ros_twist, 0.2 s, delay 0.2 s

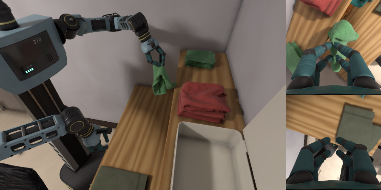R 460 -74 306, 8 24 -97, 52 -84 -16, 12, tips 19 -14 131, 19 14 131, -19 14 131, -19 -14 131. L 528 354 488, 52 2 -85, -59 -71 -38, 0, tips 19 5 132, 19 -10 132, -19 -9 132, -19 10 132. Base. Camera 816 -295 921, -39 63 -67, 87 49 -5

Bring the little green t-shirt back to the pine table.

right_twist: {linear: {x: 0.002, y: -0.002, z: -0.001}, angular: {x: 0.00, y: 0.00, z: 0.00}}
right_gripper: {position: 0.011}
right_thumb: {thumb_x: 0.000, thumb_y: 0.000, thumb_z: 0.000}
right_index: {index_x: 0.000, index_y: 0.000, index_z: 0.000}
right_middle: {middle_x: 0.000, middle_y: 0.000, middle_z: 0.000}
right_ring: {ring_x: 0.000, ring_y: 0.000, ring_z: 0.000}
left_twist: {linear: {x: -0.065, y: -0.326, z: -0.140}, angular: {x: -0.79, y: 0.43, z: 0.96}}
left_gripper: {position: 0.000}
left_thumb: {thumb_x: 0.000, thumb_y: 0.000, thumb_z: 0.000}
left_index: {index_x: 0.000, index_y: 0.000, index_z: 0.000}
left_middle: {middle_x: 0.000, middle_y: 0.000, middle_z: 0.000}
left_ring: {ring_x: 0.000, ring_y: 0.000, ring_z: 0.000}
cmd_vel: {linear: {x: 0.000, y: 0.000}, angular: {z: 0.00}}
